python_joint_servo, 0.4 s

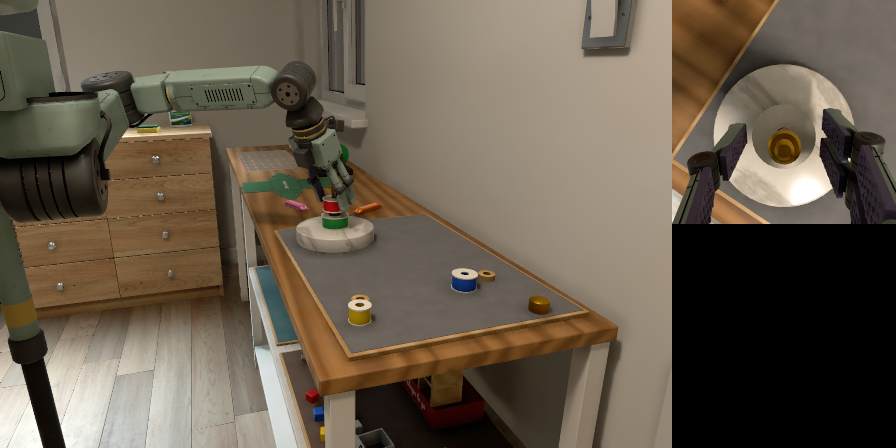R joints -88 101 81 121 97 82 -66, 676 228 105, 34 21 -92, 51 -86 0, 62. Torso joints 582. Base. Camera 382 -722 369, 29 91 -31, 95 -31 -2
arm.servo_j([-1.530, 1.769, 1.405, 2.104, 1.693, 1.439, -1.151])
arm.gripper.move(0.062)
torso.move(0.582)
base.move(0.000, 0.000, 0.000)

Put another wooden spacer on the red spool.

arm.servo_j([-1.530, 1.795, 1.361, 2.084, 1.647, 1.463, -1.134])
arm.gripper.move(0.044)
